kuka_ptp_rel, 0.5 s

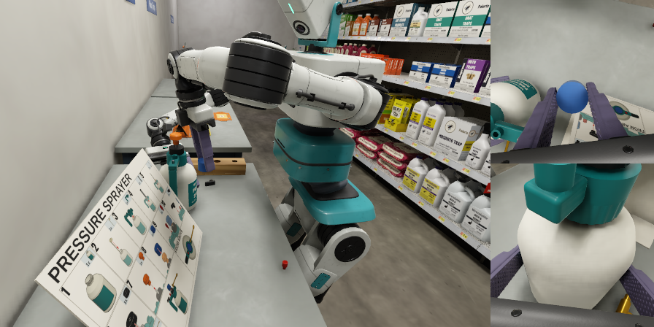R joints 66 32 -89 65 -45 71 -100, 459 -55 61, -33 75 -57, 92 40 0, 123. L joints 105 32 -99 106 -66 86 -88, 371 92 221, -19 -7 -98, -34 94 0, 41. Torso joints 336. Base. Camera 399 787 536, -17 -90 -41, -98 16 6

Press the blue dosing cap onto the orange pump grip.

R: GRIP(118.2)
L: PTP_REL {A1 2.72, A2 -21.23, A3 4.78, A4 -29.05, A5 5.21, A6 7.46, A7 1.61}
L: GRIP(31.3)
